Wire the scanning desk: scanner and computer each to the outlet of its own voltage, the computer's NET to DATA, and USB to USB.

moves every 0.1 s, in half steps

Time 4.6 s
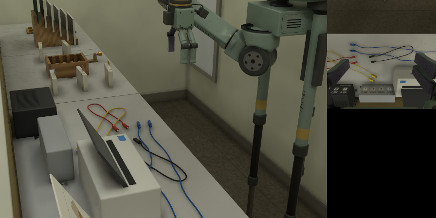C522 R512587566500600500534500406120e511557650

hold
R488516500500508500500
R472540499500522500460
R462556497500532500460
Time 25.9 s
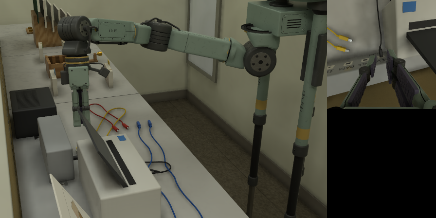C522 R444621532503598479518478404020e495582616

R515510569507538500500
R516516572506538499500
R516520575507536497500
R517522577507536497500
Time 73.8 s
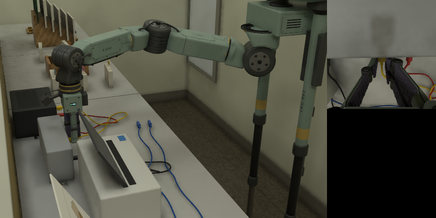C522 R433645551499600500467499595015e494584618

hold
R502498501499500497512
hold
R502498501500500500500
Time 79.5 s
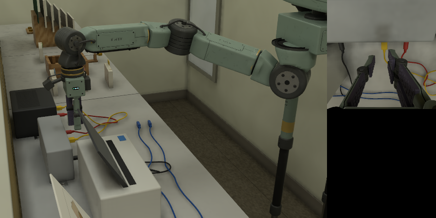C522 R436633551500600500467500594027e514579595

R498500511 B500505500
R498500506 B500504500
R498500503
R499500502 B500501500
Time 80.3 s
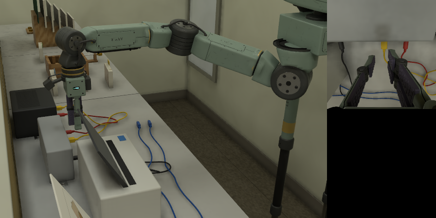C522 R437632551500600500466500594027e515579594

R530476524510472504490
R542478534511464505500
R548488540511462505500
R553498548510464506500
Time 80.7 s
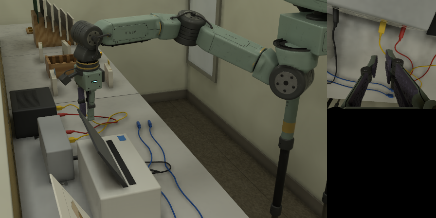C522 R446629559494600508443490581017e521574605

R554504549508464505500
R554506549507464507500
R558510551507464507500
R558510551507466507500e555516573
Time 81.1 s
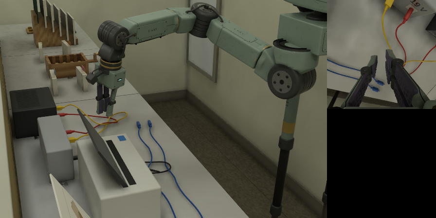C522 R458630569485598511424482563017e533570621

R558512551507466507500e557530574
R559514552506464509500e569526574
R558512551506464509500
R556514550506464509500
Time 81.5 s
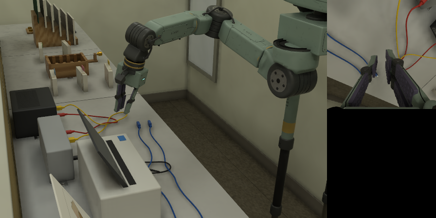C522 R469632579476596511413474543017e548575636

R558514551504464509500
R556516550504466509500
R556516550502466511500
R554520549501464510500
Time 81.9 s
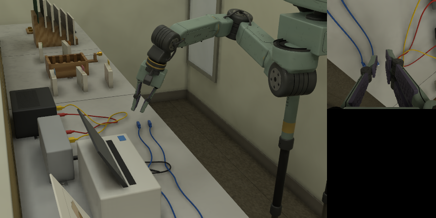C522 R483636591465593505408464514017e568580648

R554522546501464510500
R549528543501464510500
R545534538500464512500
R536544532498464511500
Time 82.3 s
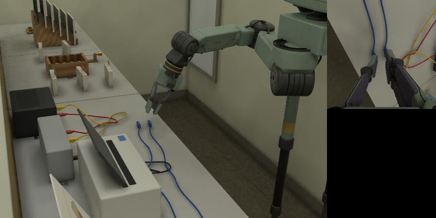C522 R493642600456590495411456489017e591591655

R527544522499468509500
R516530512498480506500
hold
hold
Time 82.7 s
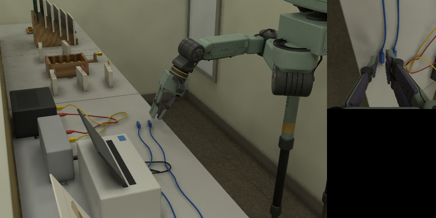C522 R496648602454588488414453479017e602599656

hold
R494514498
R488526497
R490530496
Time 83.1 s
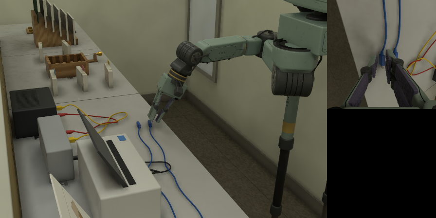C522 R495651602454588489414453479017e600601656

R498522499
R502516501
R499512502
R494506498
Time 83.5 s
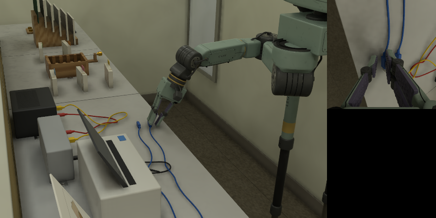C522 R494654602454588489414453479017e600602656

R492504497
R489504495502498497500
R489506495502498494500
R490506496
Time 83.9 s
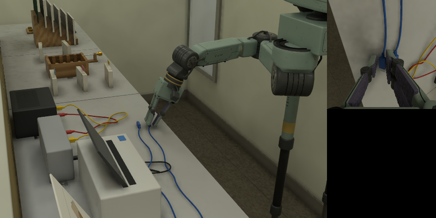C522 R492654601456589489414454478017e596601656

R492508497500500493500
R492508497502500485500
R490508496505500477500
R489508498507502474500
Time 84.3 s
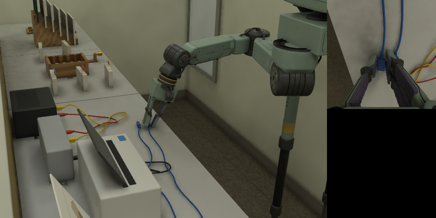C522 R490655601466594491409465477017e588598655

R488504497508500472500
R489502498505500477500
R492502497504500486500
hold
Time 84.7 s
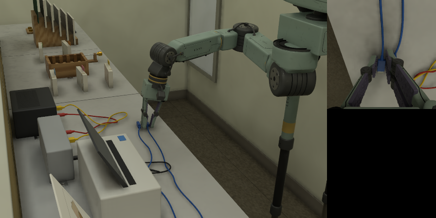C522 R488655600480598495405479476017e577593653

hold
R500500500500500500500
R500500500500500500492
R500500500500500500492
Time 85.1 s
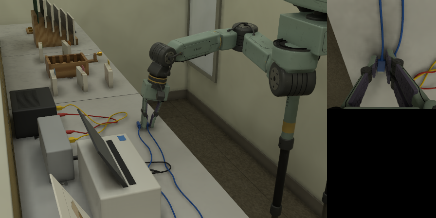C522 R488656600480598495405479476016e576593653

R500500500500500500483
hold
hold
hold
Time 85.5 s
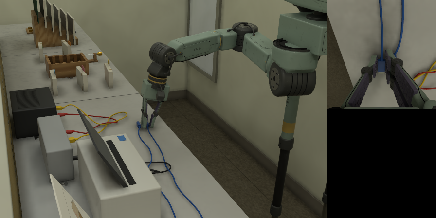C522 R488656600480598495405479476015e576593653

hold
hold
R500492500500500496500
R500480500502500489500
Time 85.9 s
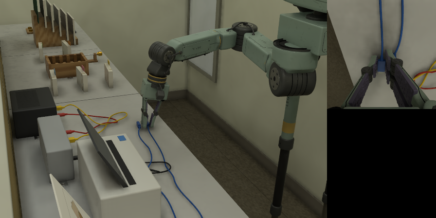C522 R488654600482598495405481476015e575592653

R500462500505500484500
R502442501506500480500
R502446501504500483500
R501474498
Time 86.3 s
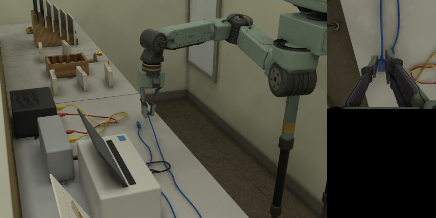C522 R489644600493600498403493476015e569584650

R498496499501500498500
R500500500
hold
hold
hold
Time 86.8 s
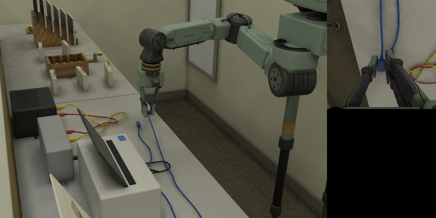C522 R489644600494600499403494476015e569584649

R506480480500484500500
R510460454501468498500
R515458431501462498500
R516472418501460498500
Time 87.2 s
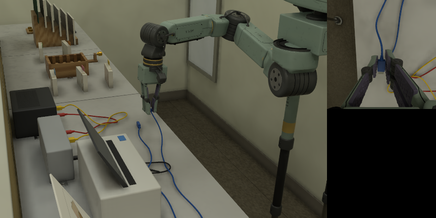C522 R491637589495600498411494455015e566581647

R518486412501460498500
R520492406498462499500
R523494401498462499500
R521496404500462500500
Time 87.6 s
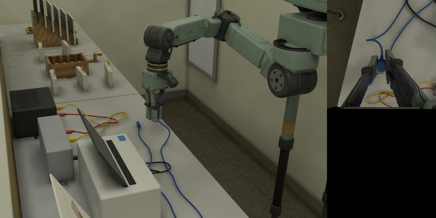C522 R495635569496600497427495432015e555580642

R521498404501462498500
R521500400501462498500
R522500398498462499500
R521500400498462499500
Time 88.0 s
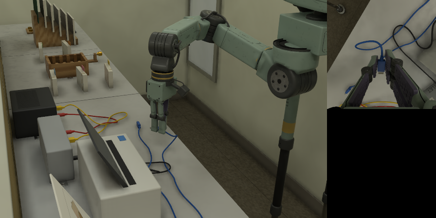C522 R499635550498600497446496416015e542578632

R522500402500462500500
R521500400500460500500
R522500402500462500500
R522500402500462500500
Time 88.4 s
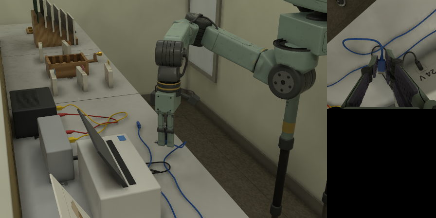C522 R504635526499600497476497403015e528578618

R521500400500462500500
R520502401500462500500
R517504402500460500500
R516506404499462502500
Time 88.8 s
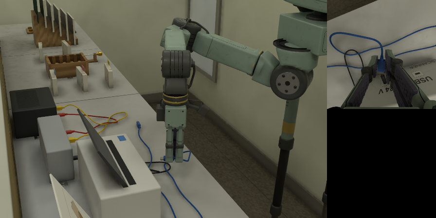C522 R508636505500600498505498400015e517578599

R513512409499462502500
R507518414500462500500
R496528429500464500500
R489534443499468502500
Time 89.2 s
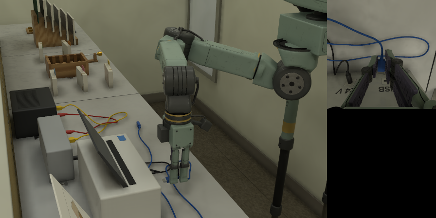C522 R509640489500600499529499404015e511581580

R490522470497482501500
hold
hold
R500500500
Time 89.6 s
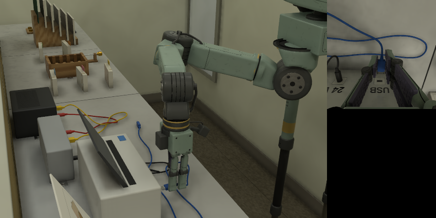C522 R508642486500600498537498407015e510584577

R497502501
R487506499502498501500
R476508497
R475508494
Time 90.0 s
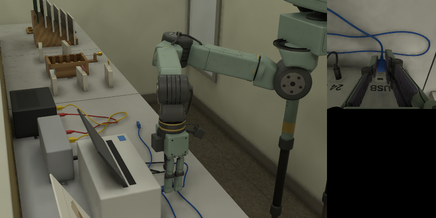C522 R505644485500600499538499407015e510584576

R480506494499500502500
R484504495
R486502496
R489500495501500498500
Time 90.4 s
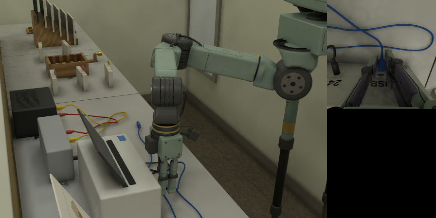C522 R501644484499600498538499407015e510585575

R489498495
R489498495
R488500497
R489500498497500505500
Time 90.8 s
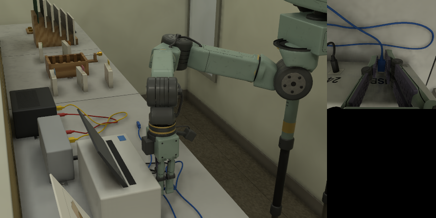C522 R500644483501600499538499407015e509585574

R490502496496500510500
R490502496496502510500
R490502496497502508500
R488500497498500503500
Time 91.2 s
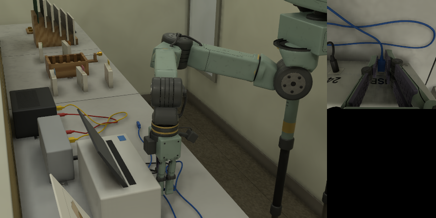C522 R500645483497600498537499407015e510585575

R486498496498500499500
R486498496499500497500
hold
R494500498
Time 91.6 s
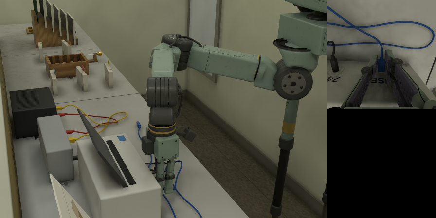C522 R500644483500600499538499408015e509585574

R498500499498502503500
hold
R498498499500500500500
hold
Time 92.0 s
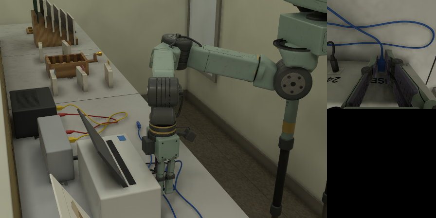C522 R500644483500600499538499407015e509585574

hold
R494498498499500497500
R490498496502500494500
R489498498500498500500
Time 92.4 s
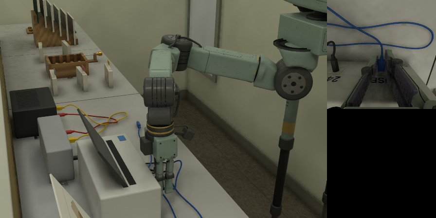C522 R500644483503600500538499408015e509586573

R489502498497496508500
R491504499495496511500
R492504497494500513500
R492504497494504513500
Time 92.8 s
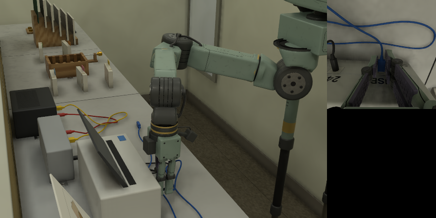C522 R500645484496600497539499408015e509585575

R492502495495506511500
R493500496499506502500
R493498496500506496500
R490498496502502494500
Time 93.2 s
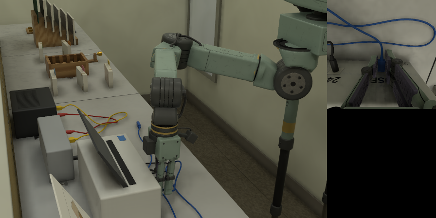C522 R500645483497600498536499407015e509585575

R491498499500498496500
R496498500501496498500
R502498501500498500500
R503500502
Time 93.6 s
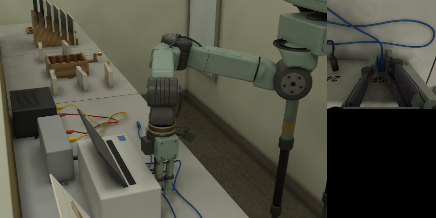C522 R499645483499600498538499407015e509585574

hold
hold
R502498501501500498512
hold
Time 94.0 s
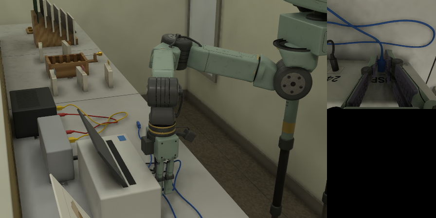C522 R499644483499600498538499407017e509585574

hold
hold
hold
hold
R503492499
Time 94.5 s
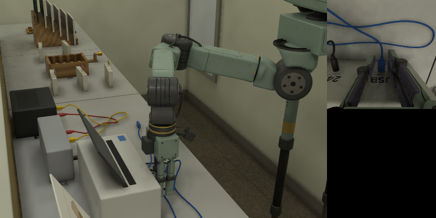C522 R500644483499600498538499407027e509585574

R504474500
R508456503
R511440505
R514442511498514499500
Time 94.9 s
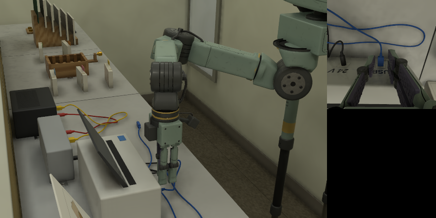C522 R502634484499600498537498407027e510581575

R512458522497540498500
R507474530496556500490
R503484537496562500500
R498488541494560498500
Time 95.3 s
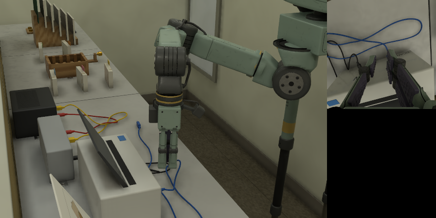C522 R503629491498600495497495400019e513576582

R492494547493562500500
R489498550494562501500
R489500550494560501500
R487500551494560501500
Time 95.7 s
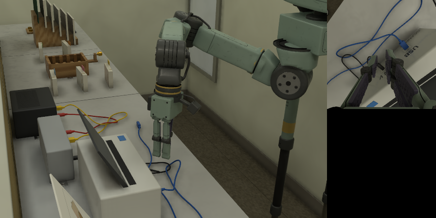C522 R501628502494599492453490412017e517572595

R487502551494562501500e520500551
R486504552496562502500e515514547
R485504554495562504500e520506546
R484504556497562505500
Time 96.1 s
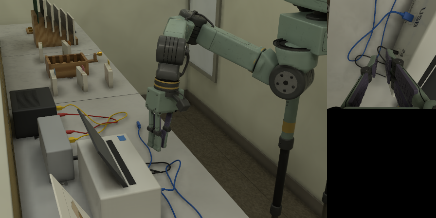C522 R498629513488599492420485442017e522573605

R485504554497560505500
R484506556498562506500e521502534
R482506555500562504500e513518532
R484506556500562504500e517506530
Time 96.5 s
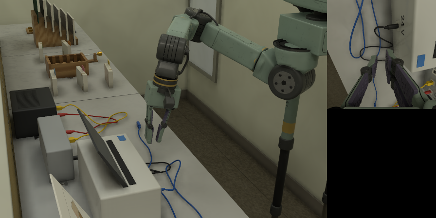C522 R494630525481598498403481484017e527573613

R484504556498562506500
R484504556500562507500
R484506556501560506500e514500519
R485506554504560505500e504518517
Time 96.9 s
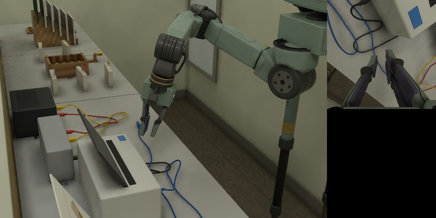C522 R491631537478597507407477529017e531571618

R484506556504562505500e506510513
R485506554504562505500
R485504557504562505500
R485504557504562505500
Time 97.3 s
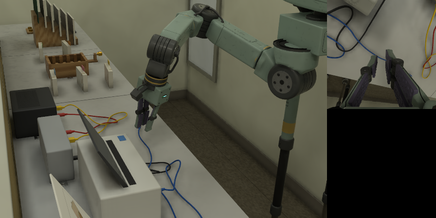C522 R487632549481596519430473566017e533571621

R485504557504562505500
R485506557507560504500
R485506554507560504500
R485506554506562502500
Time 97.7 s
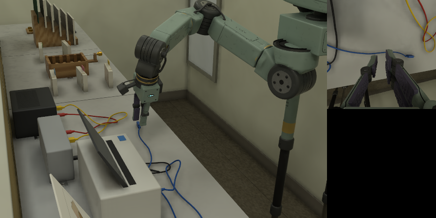C522 R484633561489595530468468589017e535568621

R486506555506560502500
R486506555506560502500
R486508555506562502500
R486508555507562500500
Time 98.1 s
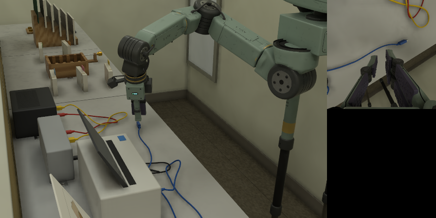C522 R481635573504593535511464593017e535568621

R486508552507560500500
R487510551507560497500
R488514549507560497500
R488518549507562497500
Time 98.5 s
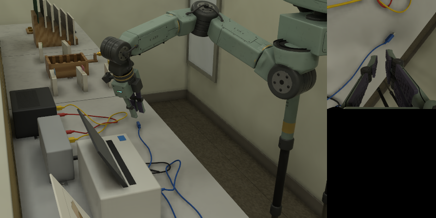C522 R478637584522591534550460577017e534569621

R487520546507562497500
R488522545505560496500
R490526541505560496500
R492532535505560496500
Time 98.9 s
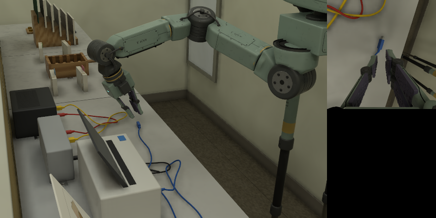C522 R476643594539589523577455546017e532574621

R493536526503560495500
R494530517502548497500
R497516508501522498500
hold
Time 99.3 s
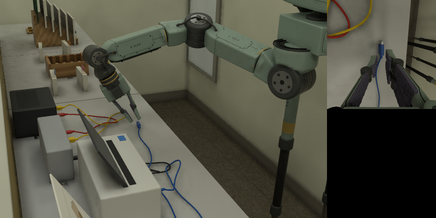C522 R475648597546588512585453523017e530579621

hold
R506514502
R511526502
R508530503
